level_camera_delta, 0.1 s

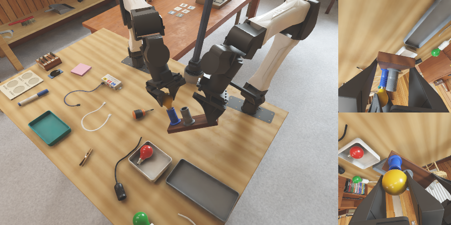R -25 515 483, 31 87 -37, 84 -7 54, 44. L 122 534 426, -43 88 -20, -22 -32 -92, 63. Camera 696, -2 77 64, 100 3 0

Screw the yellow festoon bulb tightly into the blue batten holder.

R501499501516544481497 L499500500500500500490
